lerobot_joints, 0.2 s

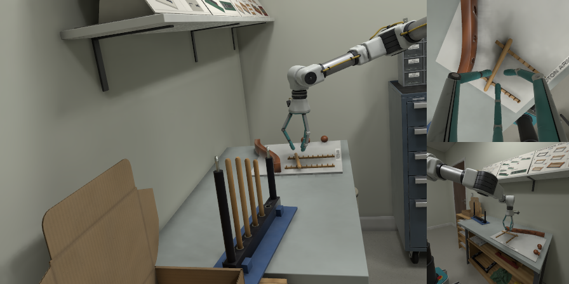R joints 50 70 -64 89 75 -73 -157, 537 -554 80, 9 0 -100, -99 10 -9, 33, tips 0 -23 199, 20 11 199, -20 12 200. Torso joints 459. Base. Camera 689 1027 560, 12 -96 -25, -99 -8 -14
{"j1.pos": 49.6, "j2.pos": 70.3, "j3.pos": -63.7, "j4.pos": 88.8, "j5.pos": 75.5, "j6.pos": -72.6, "j7.pos": -157.0, "grip.pos": 19, "thumb_x.pos": 0.0, "thumb_y.pos": -23.3, "thumb_z.pos": 199.4, "index_x.pos": 19.8, "index_y.pos": 11.2, "index_z.pos": 199.4, "middle_x.pos": -20.2, "middle_y.pos": 11.7, "middle_z.pos": 199.5, "t1.pos": 458.6, "forward.pos": 0.0, "left.pos": 0.0, "turn_left.pos": 0.0}

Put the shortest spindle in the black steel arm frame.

{"j1.pos": 52.5, "j2.pos": 65.8, "j3.pos": -64.6, "j4.pos": 83.8, "j5.pos": 75.8, "j6.pos": -78.5, "j7.pos": -161.2, "grip.pos": 19, "thumb_x.pos": 0.0, "thumb_y.pos": -23.5, "thumb_z.pos": 199.5, "index_x.pos": 20.1, "index_y.pos": 11.3, "index_z.pos": 199.5, "middle_x.pos": -19.8, "middle_y.pos": 12.1, "middle_z.pos": 199.0, "t1.pos": 458.5, "forward.pos": 0.1, "left.pos": 0.0, "turn_left.pos": 0.0}
